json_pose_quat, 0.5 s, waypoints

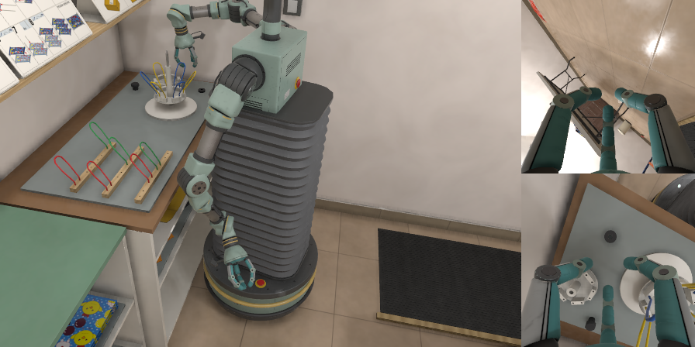R 569 -362 925, -14 -13 -98, -14 98 -11, 52, tips 0 -34 146, 30 17 147, -29 17 147. L -89 396 467, -62 53 -57, 39 -43 -82, 24, tips 0 20 147, 17 -10 147, -17 -10 147. Base. Camera -494 1366 1781, 29 -75 -60, -92 -39 5
{"right": {"position": [0.569, -0.362, 0.925], "rotation": [0.077, 0.067, -0.993, 0.059], "gripper": 0.052, "thumb": [0.000, -0.034, 0.146], "index": [0.030, 0.017, 0.147], "middle": [-0.029, 0.017, 0.147]}, "left": {"position": [-0.089, 0.396, 0.467], "rotation": [0.413, -0.819, -0.340, 0.208], "gripper": 0.024, "thumb": [0.000, 0.020, 0.147], "index": [0.017, -0.010, 0.147], "middle": [-0.017, -0.010, 0.147]}, "base": [0.000, 0.000, 0.000]}

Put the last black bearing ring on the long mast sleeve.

{"right": {"position": [0.530, -0.383, 0.851], "rotation": [0.066, -0.366, -0.916, 0.152], "gripper": 0.051, "middle": [-0.029, 0.017, 0.146]}, "left": {"position": [-0.088, 0.396, 0.466], "thumb": [0.000, 0.020, 0.146], "middle": [-0.017, -0.010, 0.146]}, "base": [0.000, 0.000, 0.001]}
